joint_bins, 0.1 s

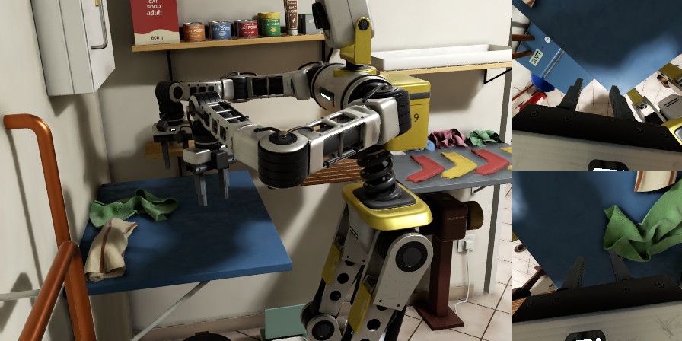R joints 80 45 -75 91 83 -98 -39, 489 -232 149, -1 0 -100, 99 -11 -1, 45. L joints 82 34 -76 107 86 -101 13, 414 112 167, 0 0 -100, -85 -52 0, 50. Torso joints 441. Base. Camera 483 1213 588, -14 -94 -31, -98 17 -5

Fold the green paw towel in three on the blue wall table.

128 127 128 118 127 130 105 103 128 128 128 128 128 128 128 116 128 128 128 128
